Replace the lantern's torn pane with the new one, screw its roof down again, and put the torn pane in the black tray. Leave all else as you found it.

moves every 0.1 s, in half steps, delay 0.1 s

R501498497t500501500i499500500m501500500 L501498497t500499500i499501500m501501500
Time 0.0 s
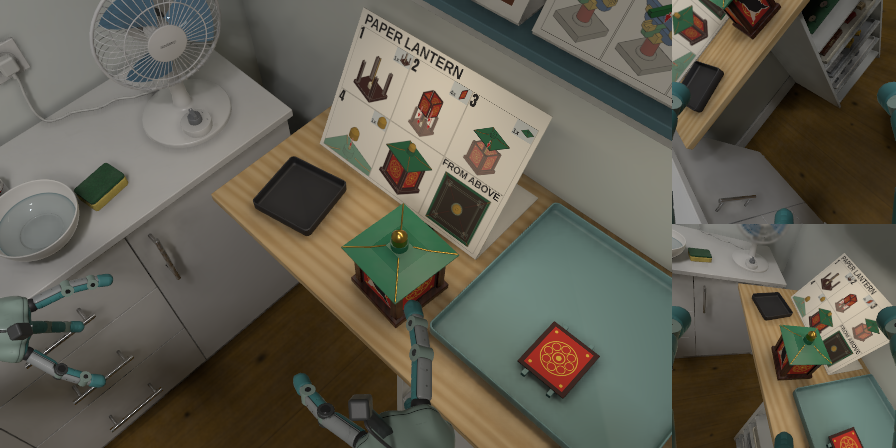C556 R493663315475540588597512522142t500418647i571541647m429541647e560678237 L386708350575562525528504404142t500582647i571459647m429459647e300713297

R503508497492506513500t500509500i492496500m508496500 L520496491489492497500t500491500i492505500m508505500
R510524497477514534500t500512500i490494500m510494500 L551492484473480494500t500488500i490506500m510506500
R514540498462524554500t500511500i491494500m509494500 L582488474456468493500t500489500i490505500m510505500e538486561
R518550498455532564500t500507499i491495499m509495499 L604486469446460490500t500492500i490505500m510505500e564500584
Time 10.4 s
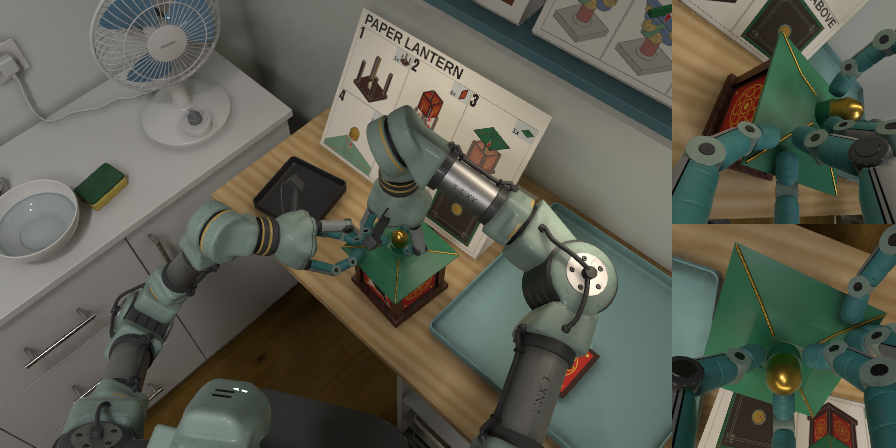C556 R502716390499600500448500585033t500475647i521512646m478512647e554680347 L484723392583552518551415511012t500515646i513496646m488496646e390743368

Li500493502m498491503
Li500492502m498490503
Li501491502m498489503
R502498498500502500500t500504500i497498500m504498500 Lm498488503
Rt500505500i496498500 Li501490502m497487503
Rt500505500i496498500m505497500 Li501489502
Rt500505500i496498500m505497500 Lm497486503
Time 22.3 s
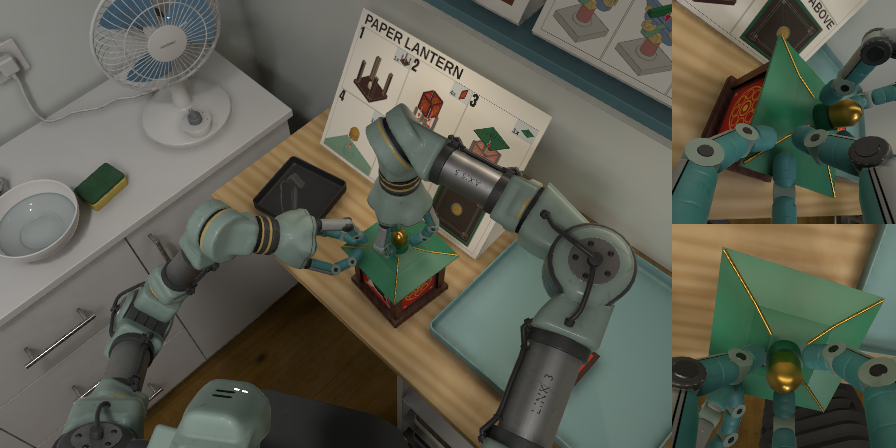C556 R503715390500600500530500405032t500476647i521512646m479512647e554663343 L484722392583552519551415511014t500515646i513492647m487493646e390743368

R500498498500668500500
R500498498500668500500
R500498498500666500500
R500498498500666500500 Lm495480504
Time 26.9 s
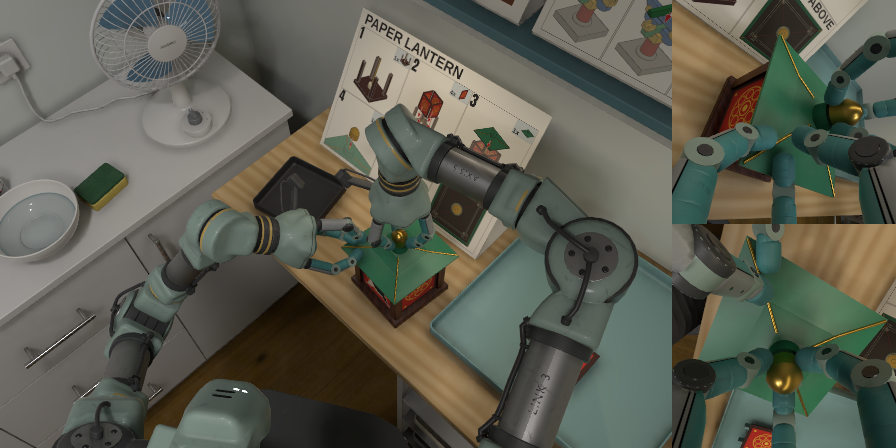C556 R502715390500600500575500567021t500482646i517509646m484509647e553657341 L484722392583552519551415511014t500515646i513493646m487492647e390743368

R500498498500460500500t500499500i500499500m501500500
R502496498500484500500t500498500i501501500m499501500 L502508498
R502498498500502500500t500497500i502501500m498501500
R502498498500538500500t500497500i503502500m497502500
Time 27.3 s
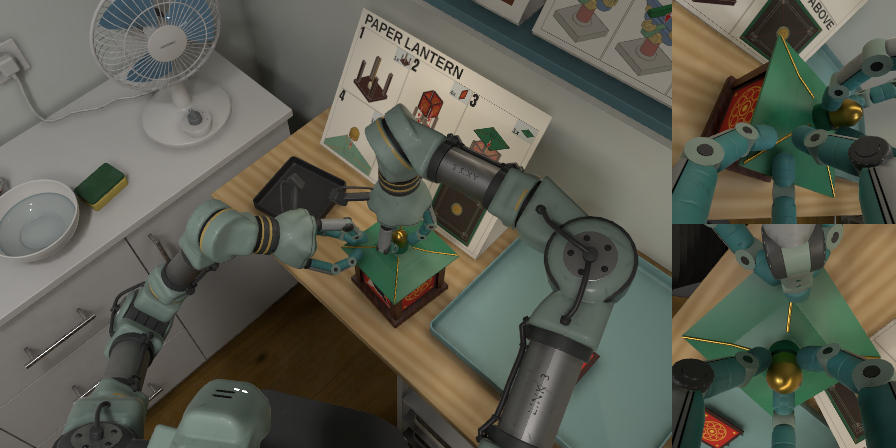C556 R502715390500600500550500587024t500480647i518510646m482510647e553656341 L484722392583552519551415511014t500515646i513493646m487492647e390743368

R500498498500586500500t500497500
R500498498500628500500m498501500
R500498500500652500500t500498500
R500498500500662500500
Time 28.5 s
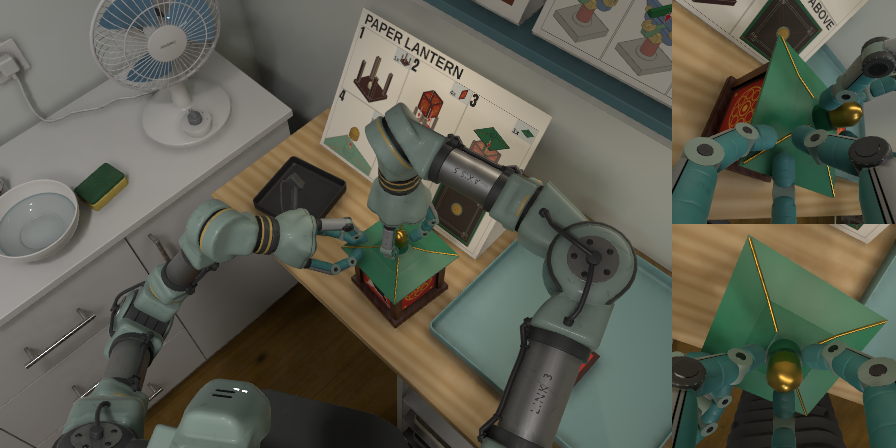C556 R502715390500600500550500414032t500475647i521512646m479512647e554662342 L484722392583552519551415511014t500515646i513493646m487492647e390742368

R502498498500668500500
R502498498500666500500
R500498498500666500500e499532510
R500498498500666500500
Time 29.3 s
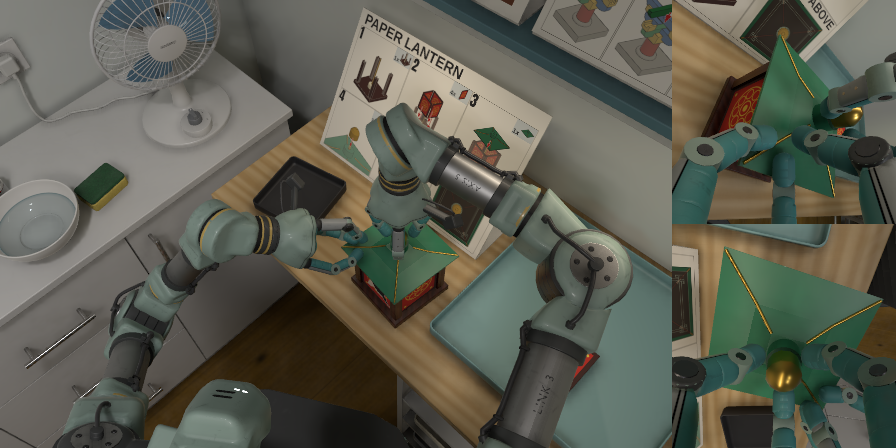C556 R503715390500600500405500469032t500475647i521512646m479512647e555669345 L484722392583552519551415511014t500515646i513493646m487492647e390743369

R500498498500666500500
R500498498500652502500e494538513
R500498498500626502500
R500498498500592502500t500506500i496498500m505497500
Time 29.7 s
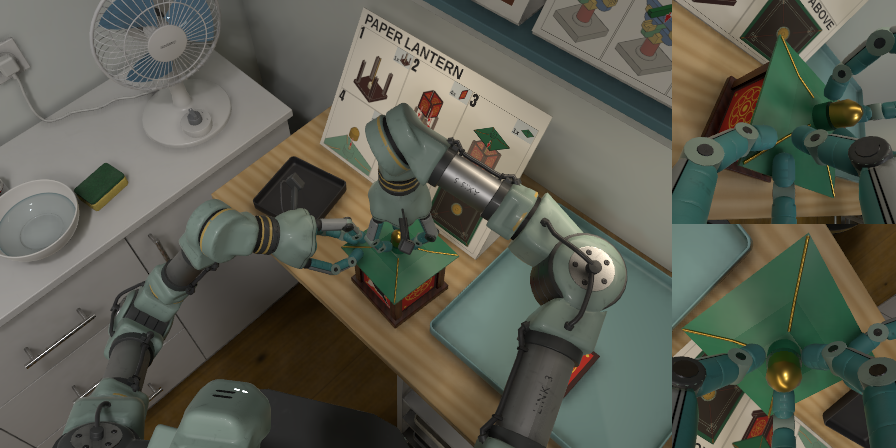C556 R503715390500600500416500554032t500475647i521512646m479512647e554674346 L484722392583552519551415511014t500515646i513493646m487492647e390743369

R500498498500560500500
R500498498500536500500t500506500i496498500m506497499
Rt500501500i496498500m502499499 Lm493481505
Rt500503499i497499499m504497498
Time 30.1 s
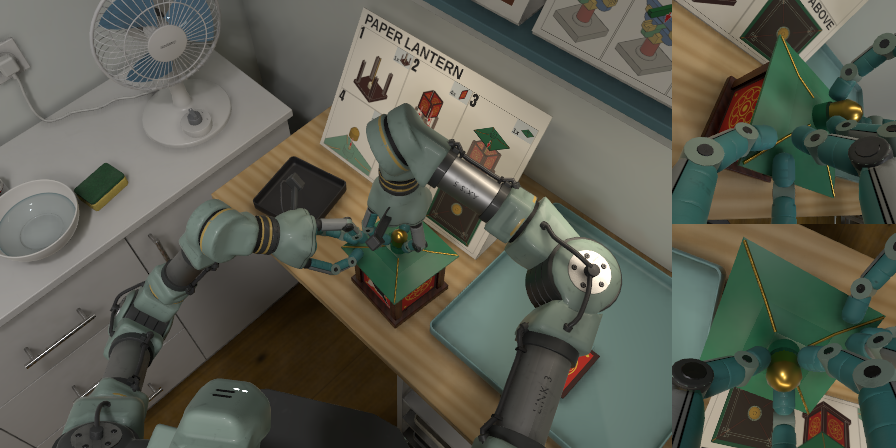C556 R503715390500600500445499584024t500480647i518510647m482511648e554677347 L484722392583552519551415511014t500515646i513493646m487492647e390742368

Rt500508496i491495496m510493495
Rt500511495i489494494m514491493
Lm492480504
R502498500500496500500m513491493
R502498500500478500500
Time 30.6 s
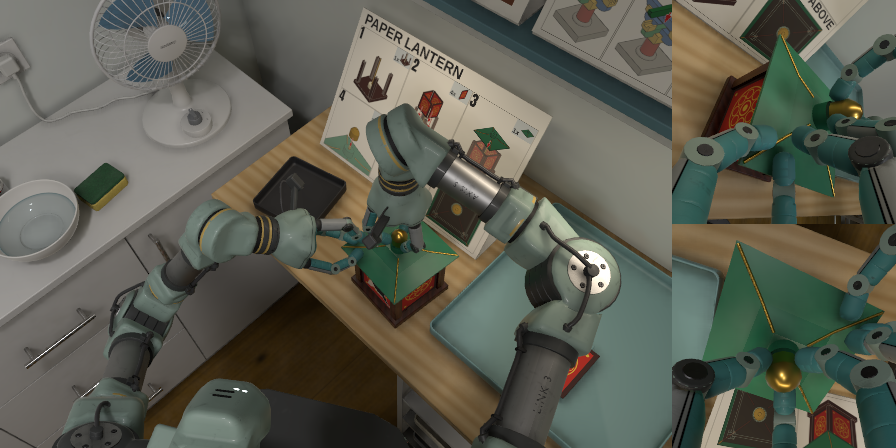C556 R502715390500600500448499585022t500481647i516509646m483510647e554677347 L484722392583552519551415511014t500515646i513493646m487493647e390742368

R502498500500452500500
R502498498500412500500
R502498498500376500500
R500498498500350500500
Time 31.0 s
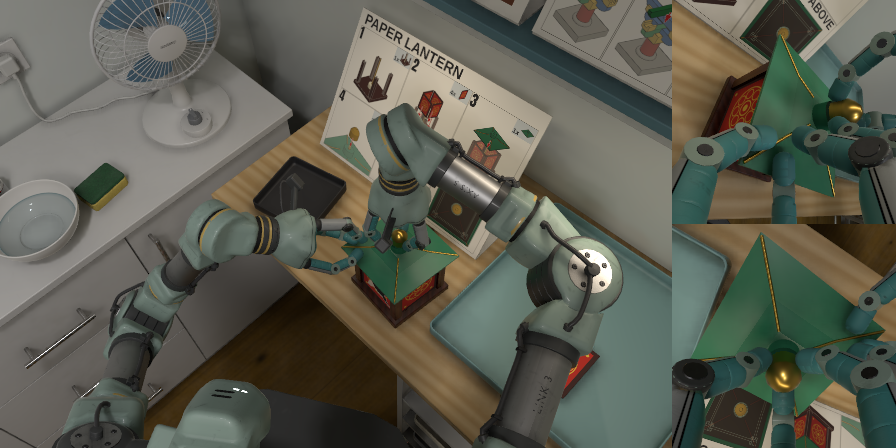C556 R503715390500600500427500568021t500481647i516510646m483509647e554676347 L484722392583552519551415511014t500515646i513493646m487493647e390742368

R500496498500338500500
R500496500500334500500t500511495i490492494m515493492 Lm492480503
R500496498500334500500t500512494i488491493m517492491
R500498498502334500500t500514494i487490492m519491491e499476494
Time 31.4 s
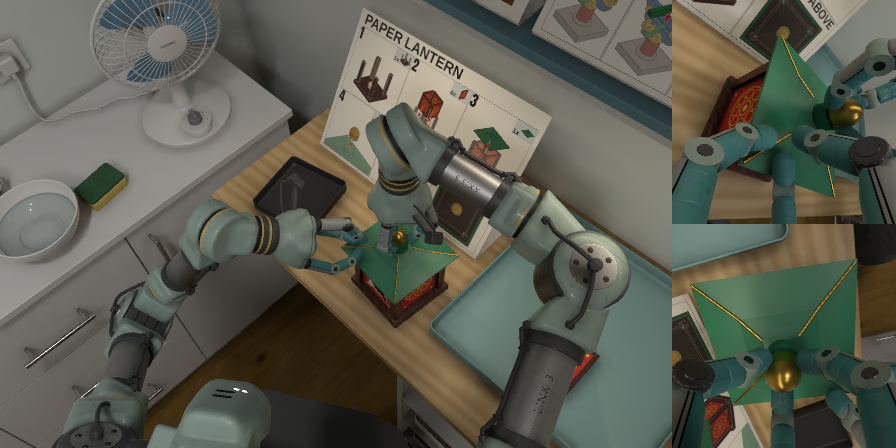C556 R503715390500600500401500490021t500481647i515510646m483509647e554671345 L484722392583552519551415511014t500515646i513493646m487492647e390742368

R500496498502334500500m518491491
R500496498502332500500
R500496498500332500500 Lm492481504
R500498498500332500500
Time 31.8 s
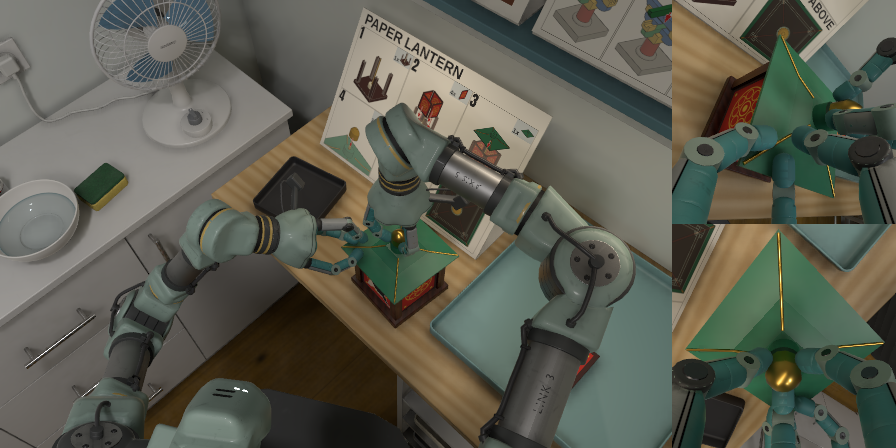C556 R503715390500600500445500416021t500481647i516509646m484509647e555666344 L484722392583552519551415511014t500515646i513493646m487492646e390742368

R500498498500334500500
R500498498500334500500
R500496498500334500500
R500496498500332500500e495486497
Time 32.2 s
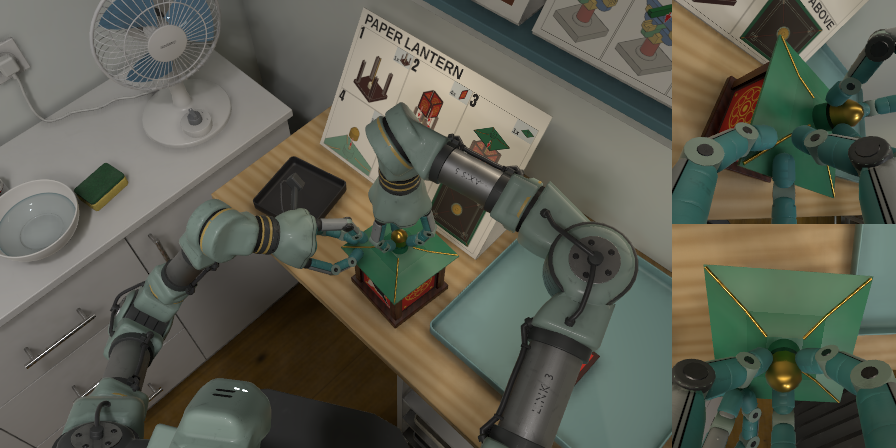C556 R503715390500600500530500405021t500481647i516509646m484509647e554662342 L484722392583552519551415511014t500515646i513493646m487492646e390742368

R500496498500332500500 Lm493481505
R500498498500332500500
R500498498502334500500
R500498498500334500500
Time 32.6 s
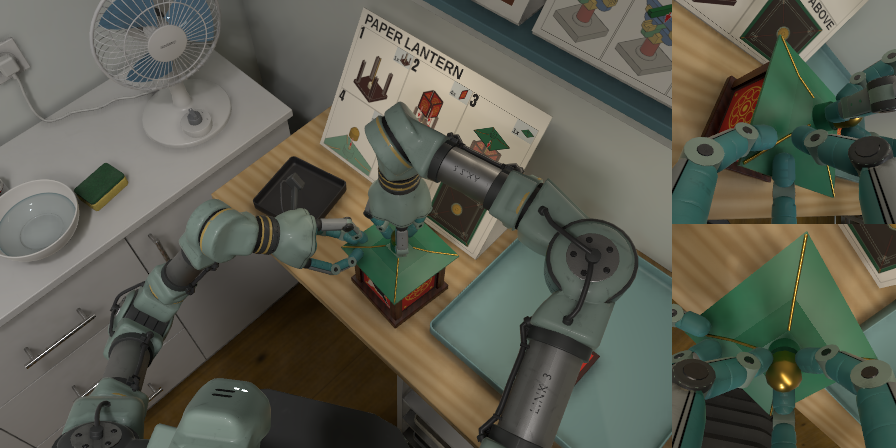C556 R502714390500600500593500464021t500482647i516509646m484509647e553659342 L484722392583552519551415511014t500515646i513493646m487492647e390742368

R502498498500334500500
R502496498500332500500
R502498498500338500500
R500498498500370502500
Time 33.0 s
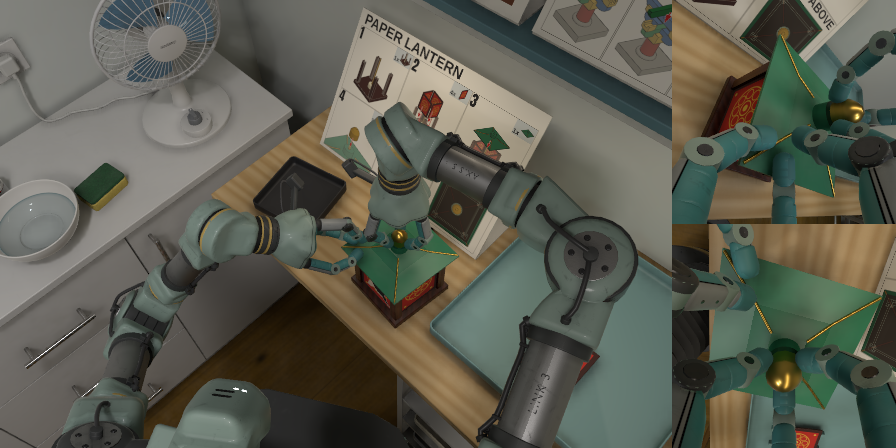C556 R503714390500600500587500549021t500482647i516509646m484509647e553657341 L484722392583552519551415511014t500515646i513493646m487492647e390742368

R500498498500410500500
R500498498500452500500i486489492m517491491
R500496498500478500500
Rt500509496i491492495m512494494
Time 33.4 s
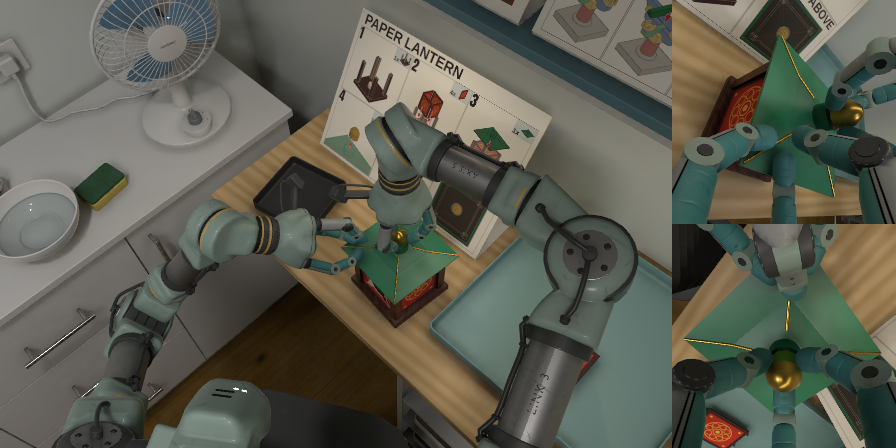C556 R502714390500600500553500585021t500482647i516509646m484510647e553655340 L484722392583552519551415511014t500515646i513493646m487492647e390742368

Rm512493494 Lm492481504
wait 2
R500496498
R500492498
R500488498
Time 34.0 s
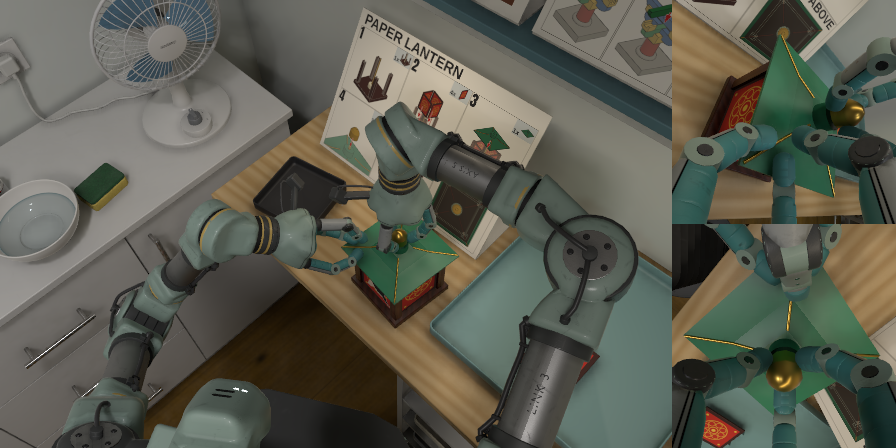C556 R502714390500600500551500586021t500481647i517509646m484510647e552655340 L484722392583552519551415511014t500515646i513493646m487493647e390742368

R500486498
R502488498i489493494
hold
hold
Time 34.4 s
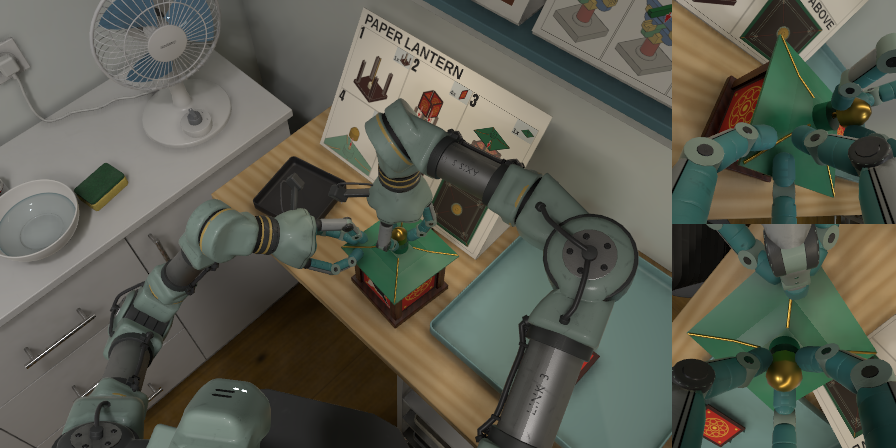C556 R502713390500600500551500586021t500481647i517509646m484510647e552654340 L484722392583552519551415511014t500515646i513493646m487493647e390742368

hold
hold
R502474498500518500500
R509456493500538500500i489494495m511492495
R536468472500570500500
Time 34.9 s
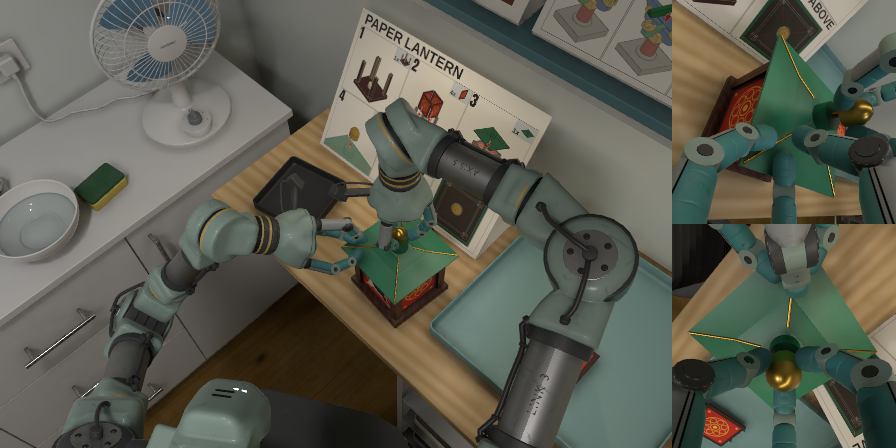C556 R503712390500600500552500585021t500481647i517508646m484510647e552654340 L484722392583552519551415511014t500515646i513493646m487493647e390742368

R571502447500596500500e577518459
R602550426500614500500t500511495i488493494m513492493
R617582416500622500500t500512494i486492493m515491492
R615608419500624500500t500514494i485491492m516490491
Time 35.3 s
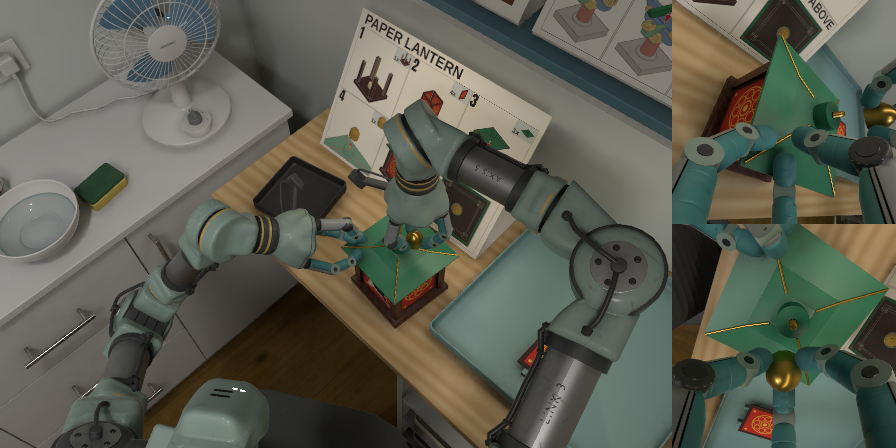C556 R510710384500600500583500555021t500481647i516509646m484509647e561654334 L484722392583552519551414511014t500515646i513493646m487493647e390743368

R604624424500626500500
R591636432500624500500t500513494
R577640442500614500500
R553630458498584500500
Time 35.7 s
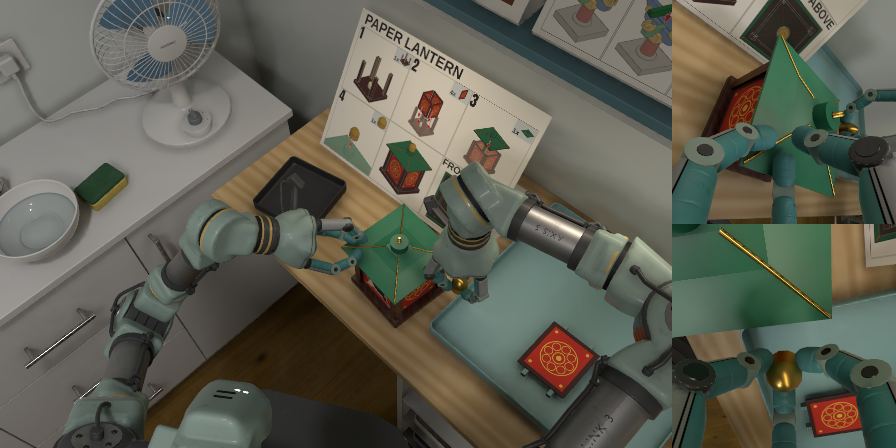C556 R528729372500600501600500492020t500482646i516509646m484509647e579668324 L484722392583552519551415511014t500515646i513493646m487493647e390743369

R530612473
R512582488
R503554495
R500528498
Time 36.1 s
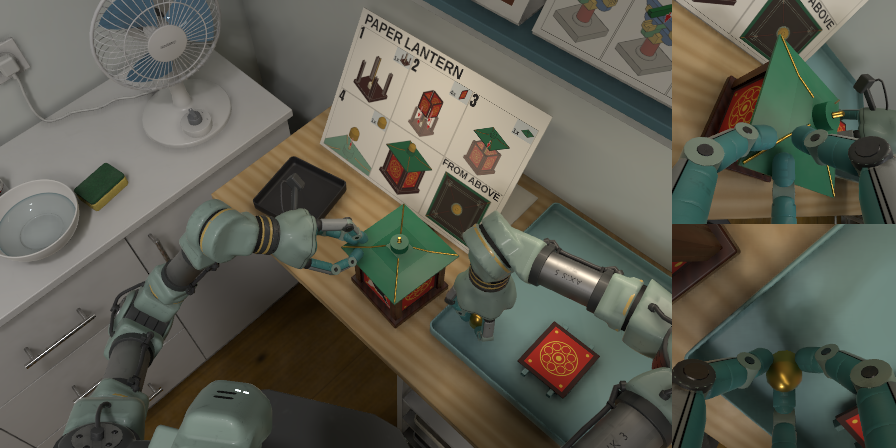C556 R535748367500600500590500457020t500482646i516509646m484509647e586680320 L484722392583552519551415511014t500515646i513493646m487492647e390742369

hold
hold
hold
Rt500507497i492496496m508494496 L500488498499500504500
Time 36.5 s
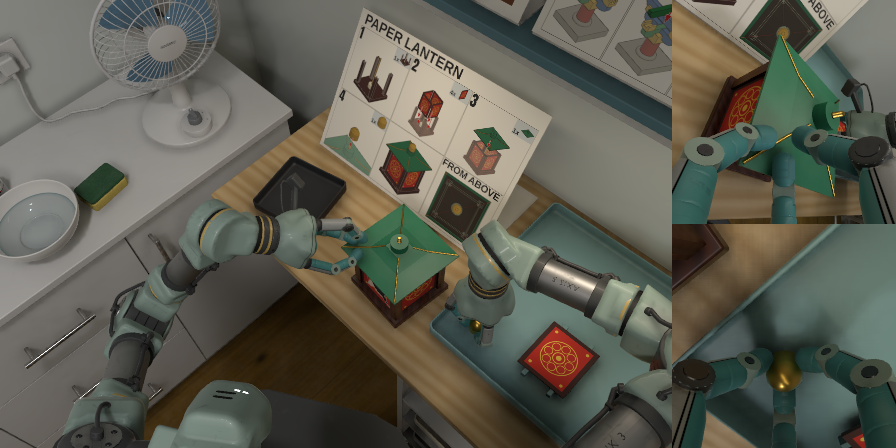C556 R535751367500600500590500457020t500482646i516509646m484509647e586683320 L484722392583552519551415511014t500515646i513493646m487492647e390742369

R500498500t500501500i499500500m500499500 L496470499497500508500t500504500i504497500m487479503
R500496500t500499500i501501500m499501500 L484462500498500512500t500505500m486479502
R500490498502502500500t500497500i502501500m498501500 L466464503498500512500m488483501
R499468496502506500500t500496500i503502500m497502500 L452472505498500512500m493491500
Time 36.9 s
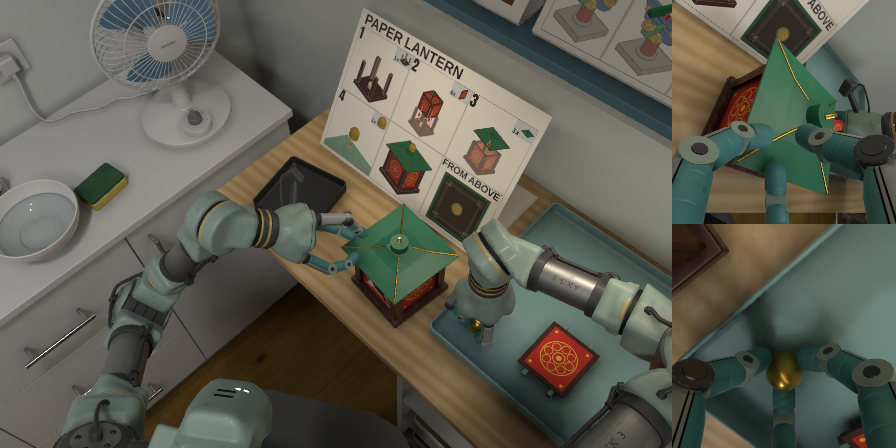C556 R535751367500600500590500457024t500480647i518510646m483510647e586682320 L483718392581556518554417512030t500519646i516491646m478477649e390738371

R497440496502514500500t500492500i507504500m492505500 L442478506497500510500m501505499
R497412496500520500500t500491500i508505500m491505500 L440482507497500510500m508514498
R500392498500526500500 L440486507497500510500m508516498
R503370495500532500500 L445490508497500508500m506511498e463480497
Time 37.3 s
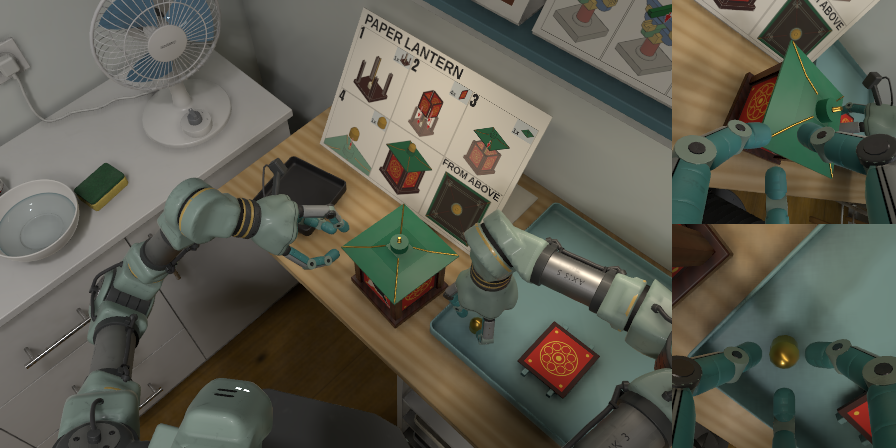C556 R535743367500600500587500451041t500471647i525514646m475514647e586679319 L475715393578561517559420513030t500520646i517490647m478481648e384732373

R505352495500538500500 L451492507499500508500m503506499e467484497
R498340498500542500500 L464492505
R483342509498548500500 L480494501
R448370532498550500500
